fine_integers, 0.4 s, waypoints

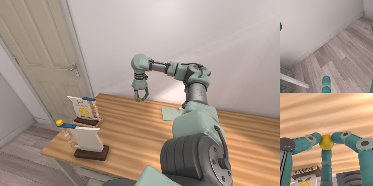R 383 -535 965, -1 -1 -100, -92 40 0, 19, tips 0 -18 146, 16 9 146, -14 9 146. L 379 487 1234, 97 4 -25, 6 -100 4, 142, tips 0 82 147, 71 -41 147, -71 -41 147. Base. Head -56 33. Camera 73 -74 1372, 47 -70 -54, -83 -56 0
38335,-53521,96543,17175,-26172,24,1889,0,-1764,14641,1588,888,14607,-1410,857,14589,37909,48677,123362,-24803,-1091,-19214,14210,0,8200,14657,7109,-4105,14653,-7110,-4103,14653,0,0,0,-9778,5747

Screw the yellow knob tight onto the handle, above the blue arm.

47129,-45304,101052,23223,-21104,12,409,0,-904,14287,663,220,14107,-526,274,14106,37902,48698,123354,-24797,-1083,-19225,14210,0,8201,14656,7110,-4105,14652,-7111,-4104,14652,1,-7,-1,-9776,5747
